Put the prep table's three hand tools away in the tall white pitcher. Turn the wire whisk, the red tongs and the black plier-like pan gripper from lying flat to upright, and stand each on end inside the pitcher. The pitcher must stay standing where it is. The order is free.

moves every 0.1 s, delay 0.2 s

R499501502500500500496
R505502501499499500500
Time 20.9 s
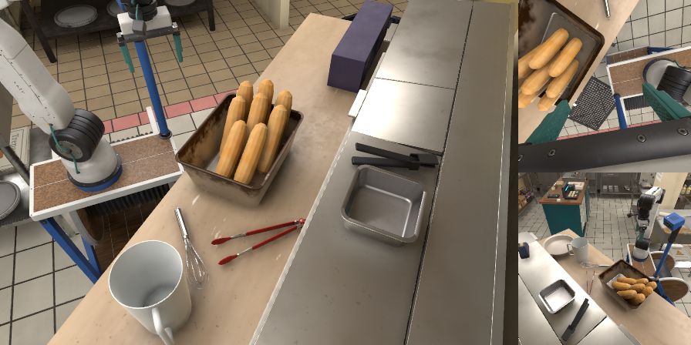C550 R434630448501600500407501464110

R511503498498497499484
R522506494496493498500
R535509489493489496485
R546512485491486495500
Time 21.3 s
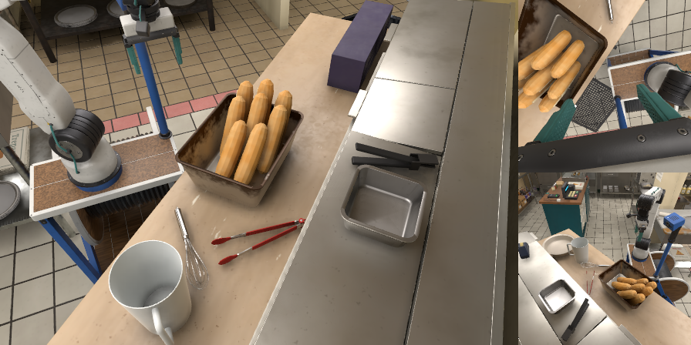C550 R437631446502600498408501460094

R554513482490483493484
R559514480490482492500
R559513479491481491486
R559514479491481491500
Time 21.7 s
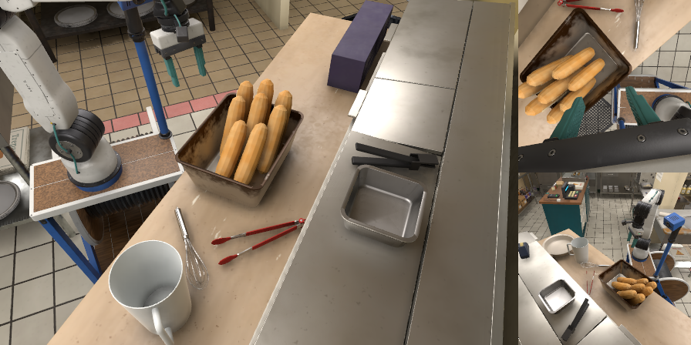C550 R459636439512598487420502440063

R559513480491481490491
R561514480492481489500
R560513481492482488500
R560513481492483487500
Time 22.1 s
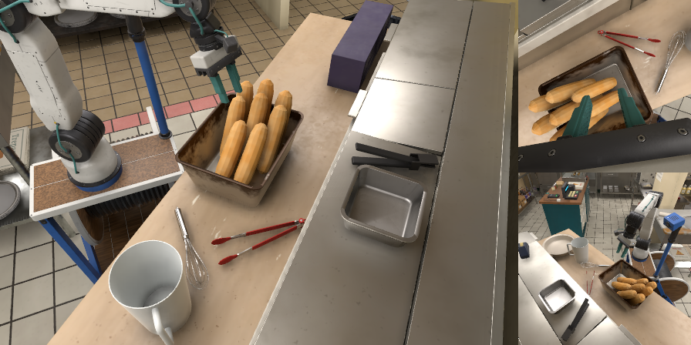C550 R485641429530593481441503419040

R560511482493484486500
R561512483494485486500
R561512484495486486500
R560512485495487485500
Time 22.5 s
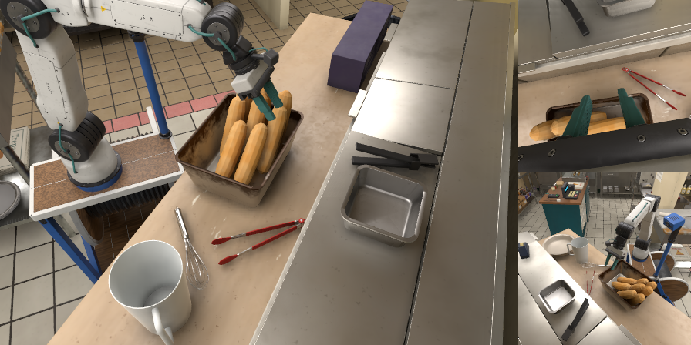C550 R512647420552584482464503407040

R560511485495488484500
R556510487496491484500
R550509488496493486500
R538506492497495489500
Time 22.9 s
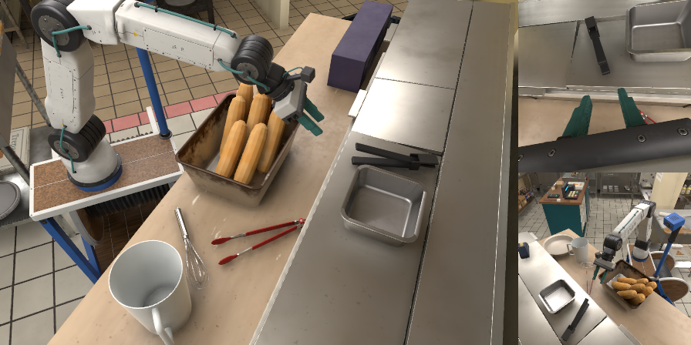C550 R539652413571569489483502401040

R525504496499497492500
R513501499499499495500
hold
hold
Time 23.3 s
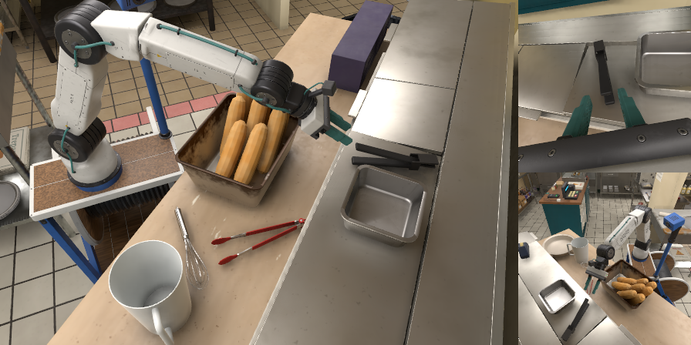C550 R554654410581558492490500400040

hold
hold
hold
R500501504
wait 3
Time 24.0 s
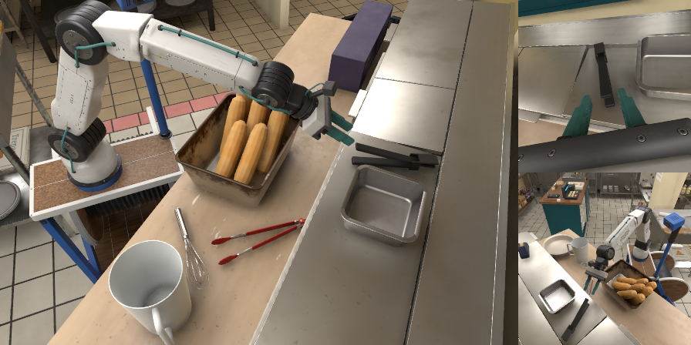C550 R554654410582557492490500400040

R504505502
R509511501
R517520500500499500500
R523523500
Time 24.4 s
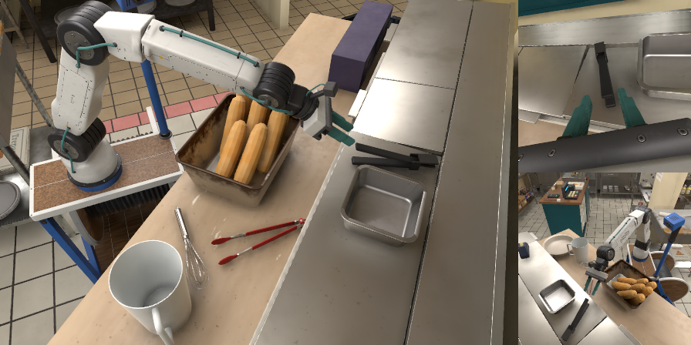C550 R556656410582557492490500400040

R526524499
R523518500
R516512501
R509506502500500500460
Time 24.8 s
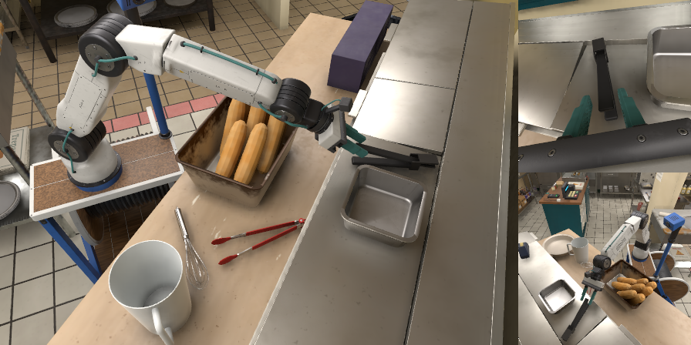C550 R566665409582557493491500400040

R503503502
hold
hold
hold
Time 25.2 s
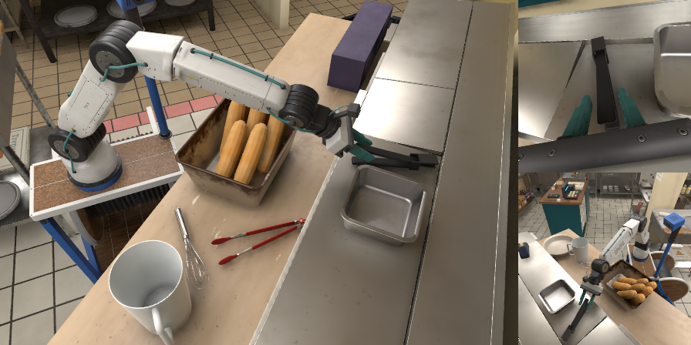C550 R569668409582557493491500400032

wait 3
R499495502
R497490502
R491482501500498501500
R483477501500496503500
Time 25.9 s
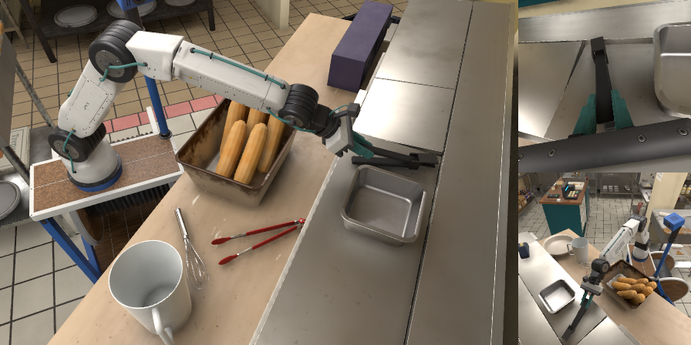C550 R569668409582557493491500400021

R471475500500493506500
R460475498499491508500
R452477494499489510500
R448479492499488512500
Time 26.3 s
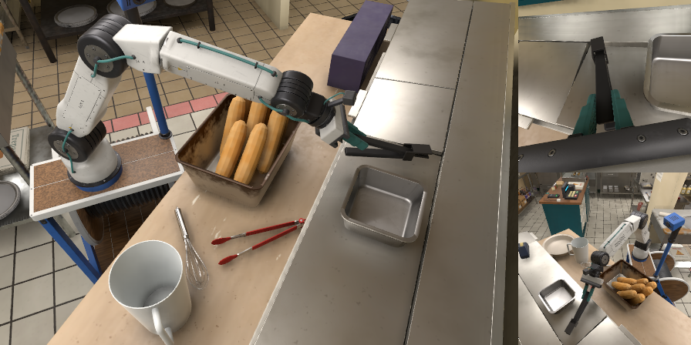C550 R561658409578562498498500400021

R447480488498488513500
R447480485497488513500
R447481481496489514500
R447482478495490514500
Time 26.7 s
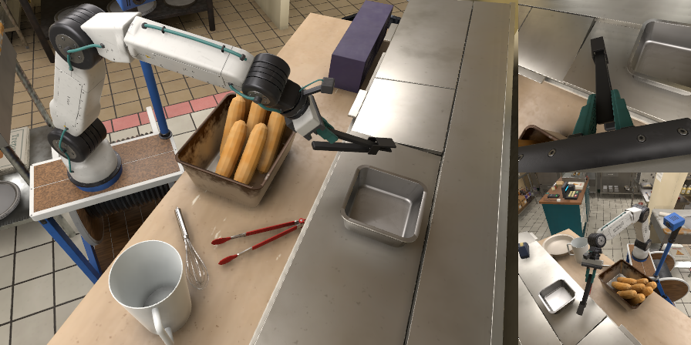C550 R539649404566575510516499401021

R448482476495490514500
R449483474495491514500
R450484472494492515500
R449485470493492515500
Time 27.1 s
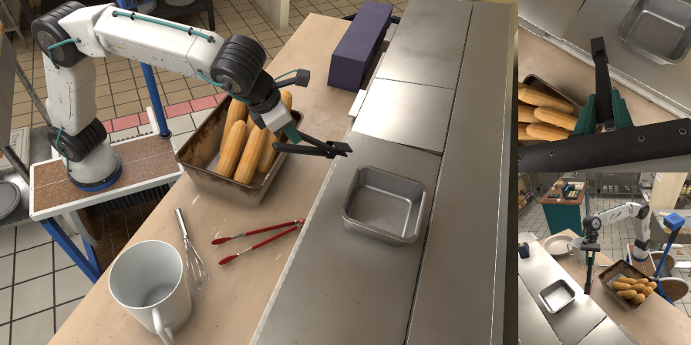C550 R516640394546588514532498405021

R450486468493492514500
R451486466493493514500
R452488464492494515500
R452489463491494515500
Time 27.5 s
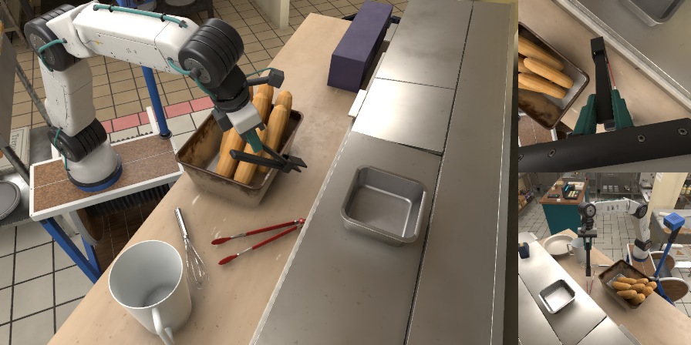C550 R494633380525597509545497411021

R452490463491494514500
R453491462491494514500
R453493460491495515500
R453495460490495515500
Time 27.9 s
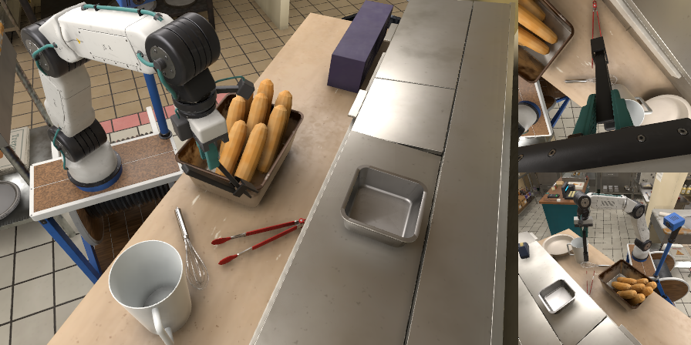C550 R473627363503600498554497416021

R454498460490495514500
R455499460491496514500
R459502463492497513500
R466503469492497511500
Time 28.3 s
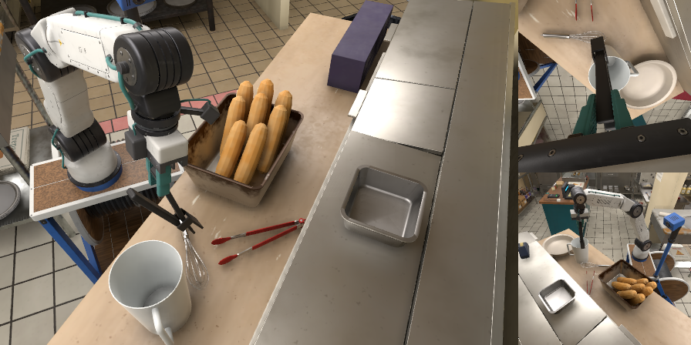C550 R453625344482597483561498421021

R475502478494497508500
R485503487497498505500
R493502494498499503500
hold
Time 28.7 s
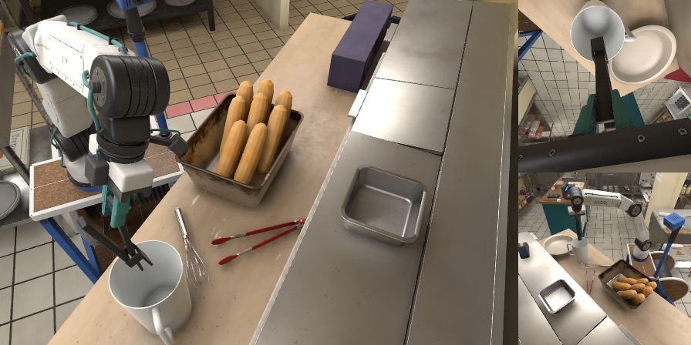C550 R438625330468591472565500424021

hold
hold
R500506502
R500514502
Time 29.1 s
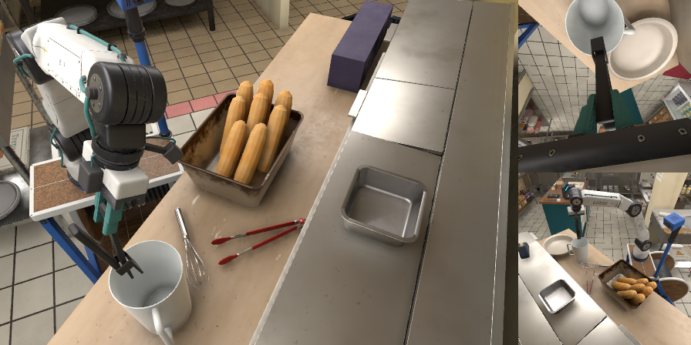C550 R436626328466589471566500425021

R499525501
R499536501
R500544502
R500548502
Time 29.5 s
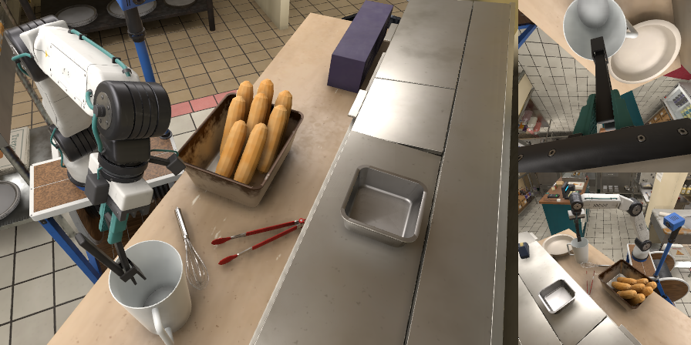C550 R436634328466589471566500425021

R500549502
R500549502
R500547503
R499545502
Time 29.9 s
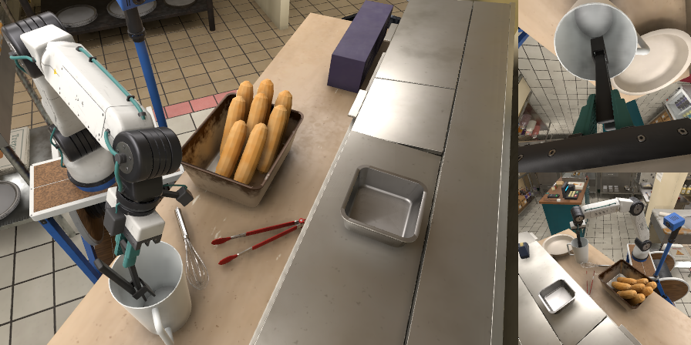C550 R436656328466589470566500425021

R500538502
R500531502
R500525502
R499520502
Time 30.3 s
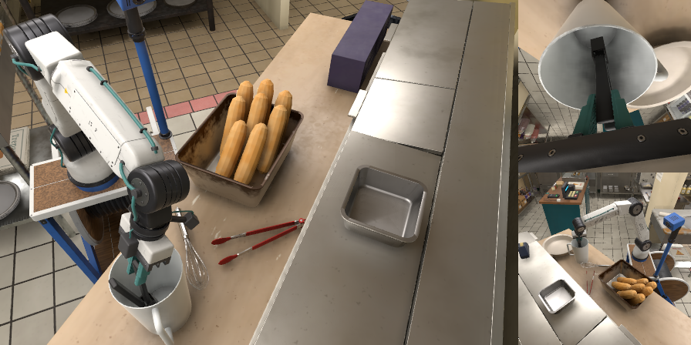C550 R436675328466589471566500425021

R500513502
R500507502
R500503502
hold
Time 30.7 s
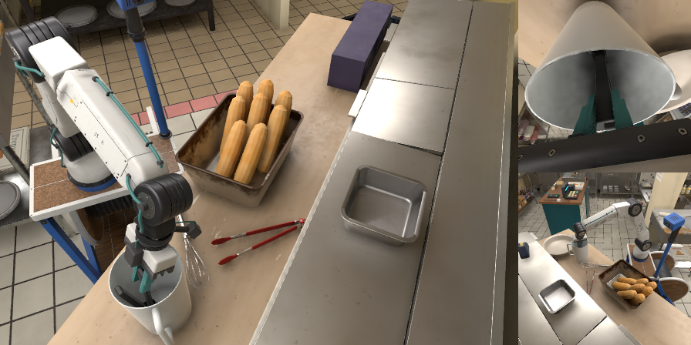C550 R436683328466589471566500425021

hold
R500501501500500500516
hold
hold
hold
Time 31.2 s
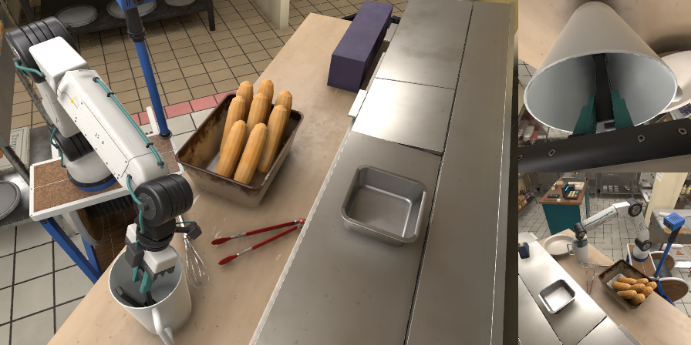C550 R436684328466589470566500425021

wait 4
R500499501
hold
hold
hold
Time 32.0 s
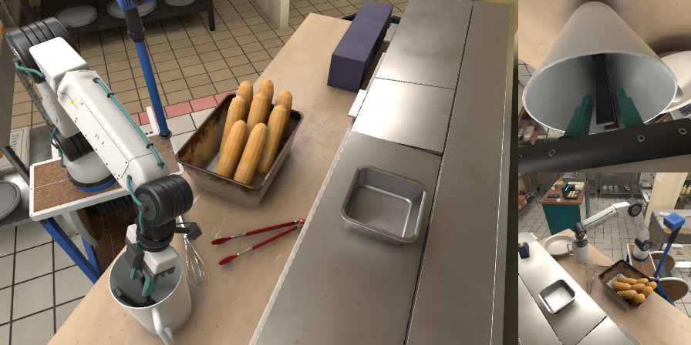C550 R436684328466589470566500425037

R501495503
R503489505
R507480508
R512474512501501499500
R520471519502502497500
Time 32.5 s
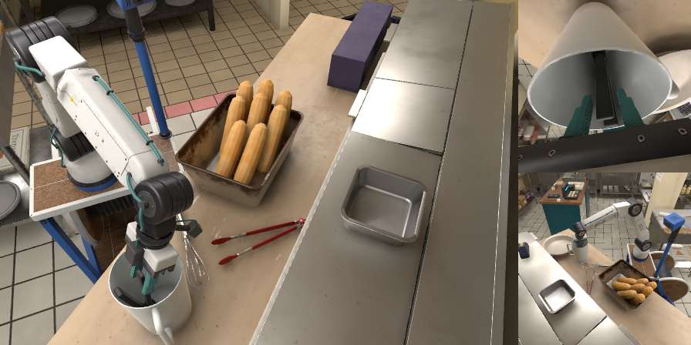C550 R437681328466589470566500425037

R527474524503502496495
R533485531505503494500
R537499536506505492491
R539513538506507492500
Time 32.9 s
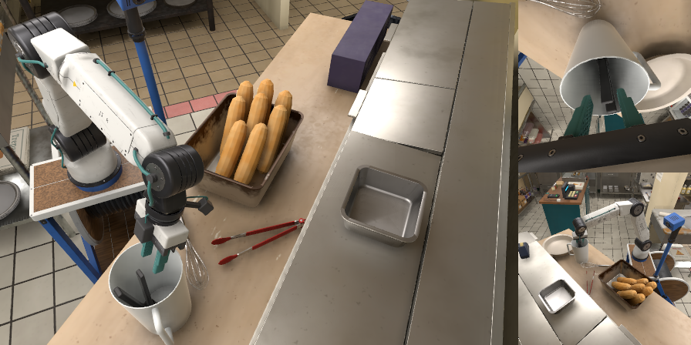C550 R446669336469591474564500423037

R537525538505508492500
R533536534505507491500
R528543530506506490500
R525550524507505490500
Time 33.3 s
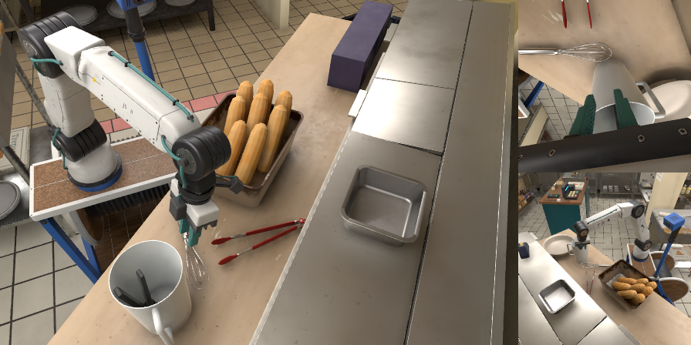C550 R462674351478596484556499417028

R521552518507505489500
R516549512507503488500
R511543507506501488500
R506531502505501491500
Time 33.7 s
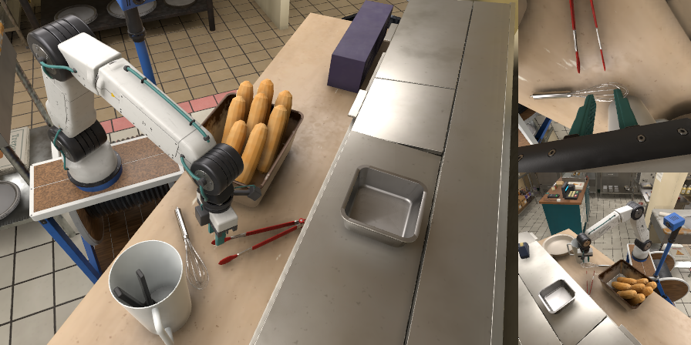C550 R473695362492600495549500413028

R503519500503500494500
R501509501
hold
hold
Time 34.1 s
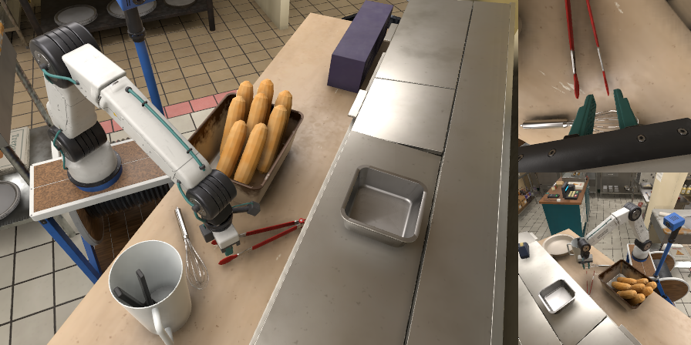C550 R477709363505600503548500412028

hold
R500506501
R501513501
R502522501
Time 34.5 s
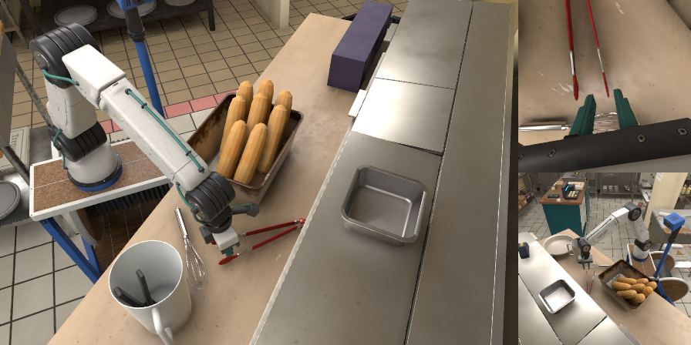C550 R477710363506600503548500412028

R503528501
R502529501
R501525502
R501517502
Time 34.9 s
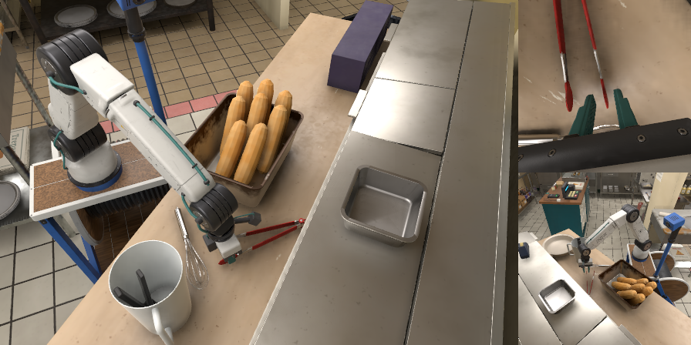C550 R478720363506600503548500412028

R501510502500500500472
hold
hold
hold
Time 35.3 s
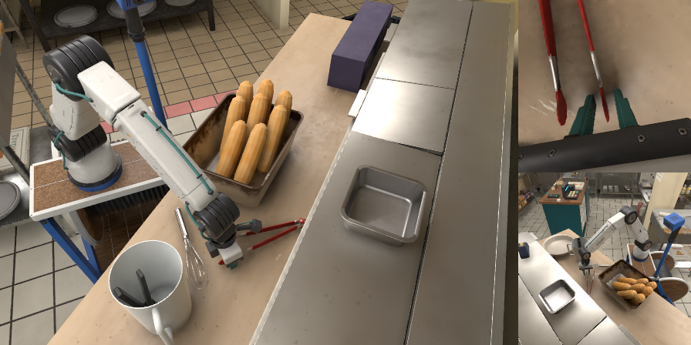C550 R478727363506600504548500412028

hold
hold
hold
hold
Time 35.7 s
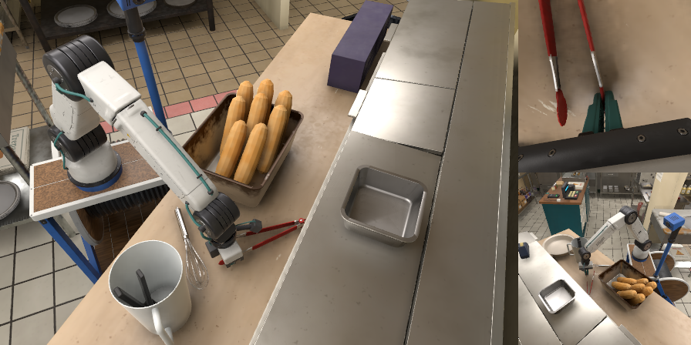C550 R478727363506600503548500412004

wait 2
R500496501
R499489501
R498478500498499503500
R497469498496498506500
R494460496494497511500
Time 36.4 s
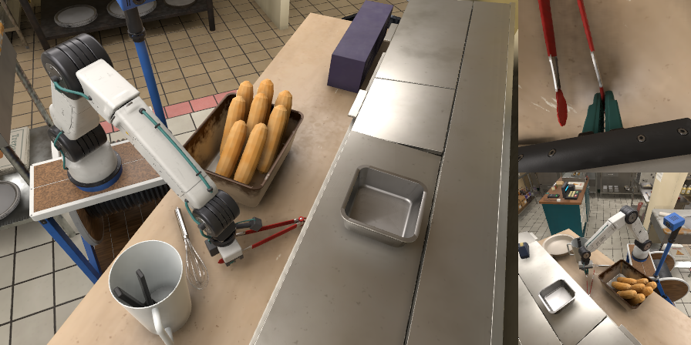C550 R478723363505600503548500413005

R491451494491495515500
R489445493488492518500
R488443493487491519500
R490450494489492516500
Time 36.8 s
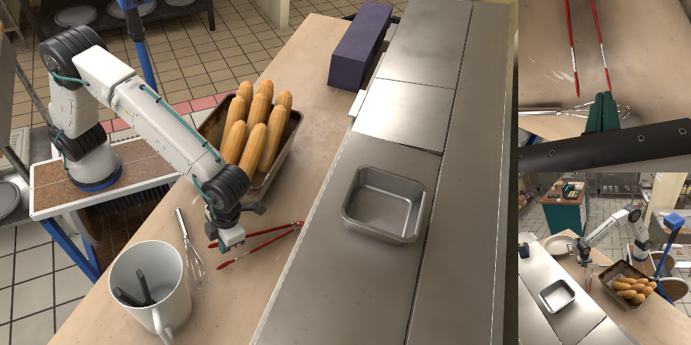C550 R475704360487599491554499416000

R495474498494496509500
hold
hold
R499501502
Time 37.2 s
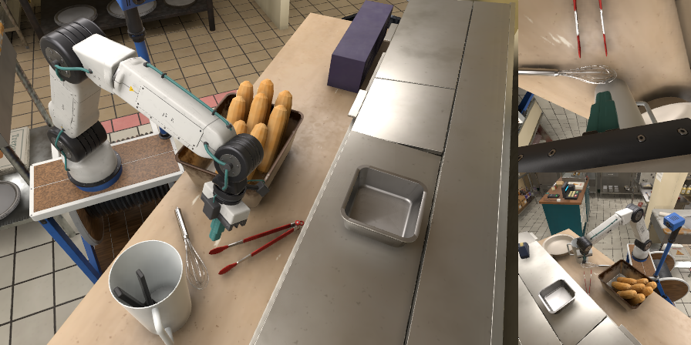C550 R472687358471593477562499421000

hold
R500502501500500500510
R501507501501501498509
R504514501503501496521
R508524502506502492500
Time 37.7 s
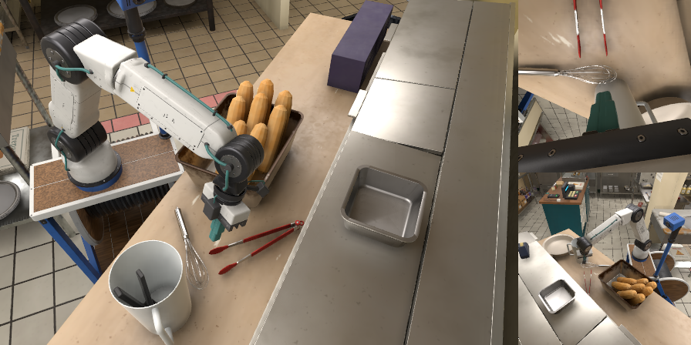C550 R472688358471593477562500421000

R511533502508503490528
R511535501508503489500
R511534500507503489500
R508525500505502491500
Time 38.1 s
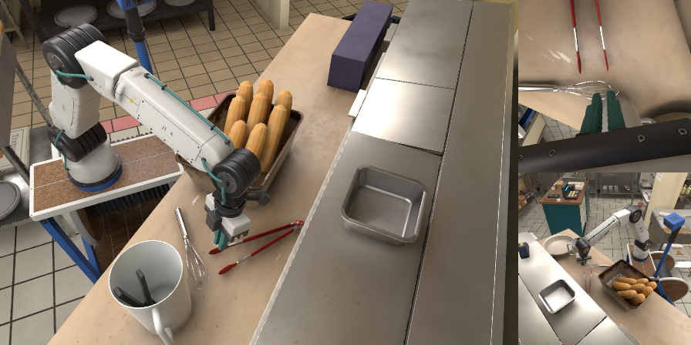C550 R475698358480597486559500419022

R504515501503501495500
R502506502502501498500
hold
hold
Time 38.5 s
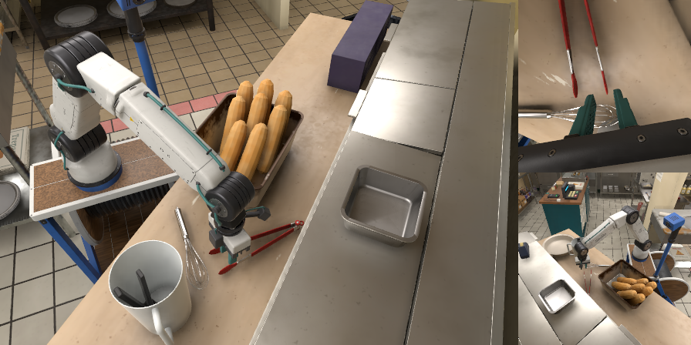C550 R479709358492600494556500417028

R499501502
R499506501
R499512501
R498522500
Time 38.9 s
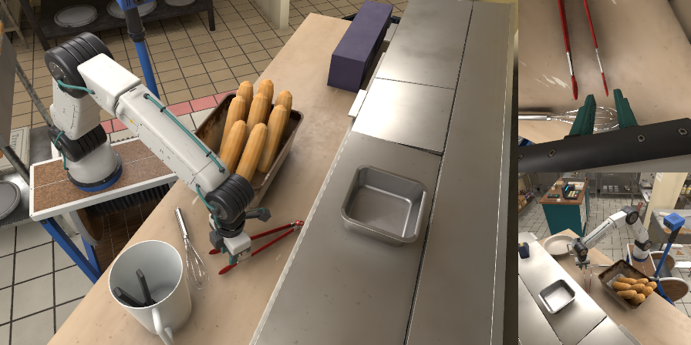C550 R479710358492600495556500417028

R498529500
R498529500
R498524500
R498517500
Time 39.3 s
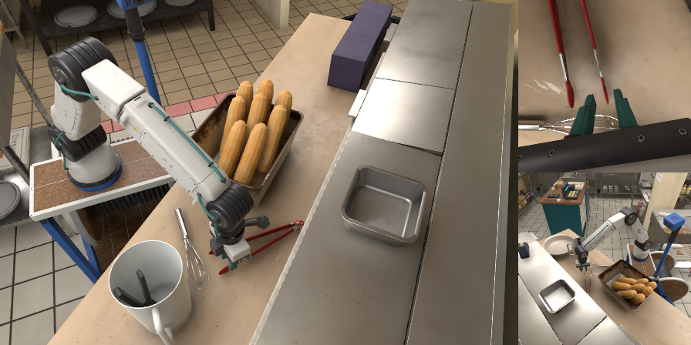C550 R478719357492600495556501417028

R499510501500500500472
R500504501
hold
hold
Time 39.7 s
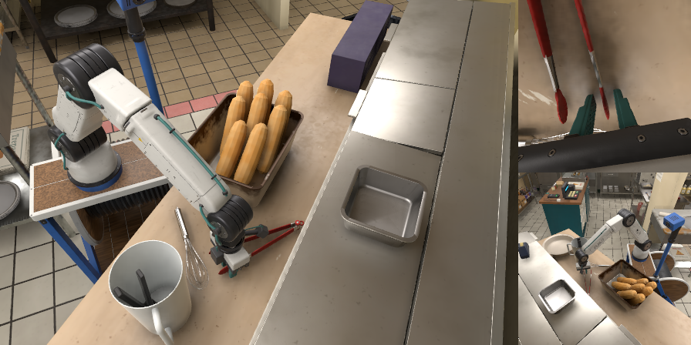C550 R478727357492600495556501417028

hold
hold
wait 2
R500495502
R499488502499499500500
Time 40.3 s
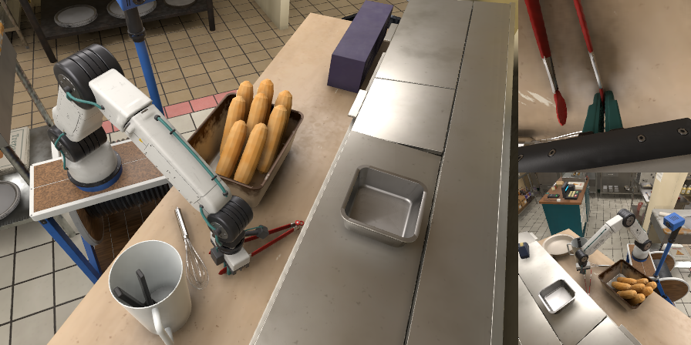C550 R478727357492600495556500417004

R498478500498499502500
R497470499496498505500
R494460498493497510500
R491451496490495514500
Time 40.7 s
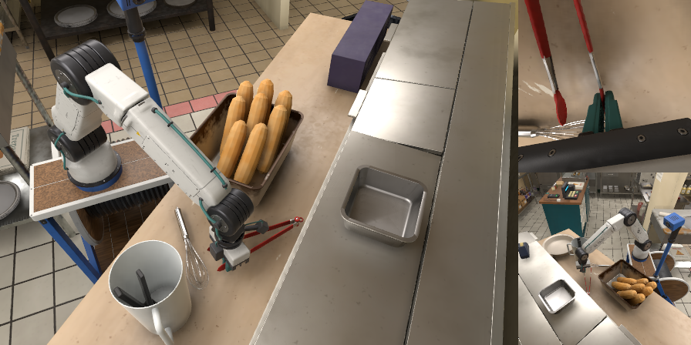C550 R477720356490599493557500418004

R489446495488493517500
R487442494486492518500
R486439495486491517500
R486439496486490515500
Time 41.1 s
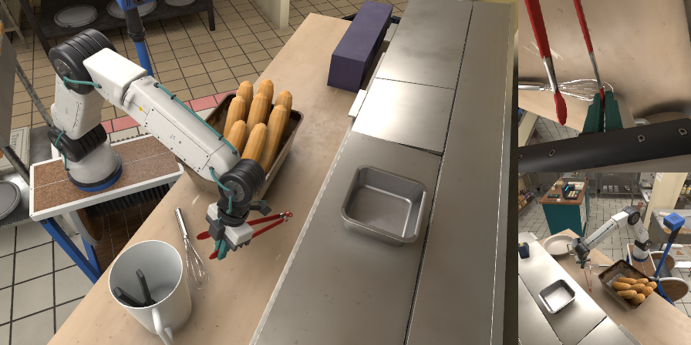C550 R473698353470592475565500424004

R486439496486489514500
R487439497487489513500
R486439497487489513500
R486439497486489512500
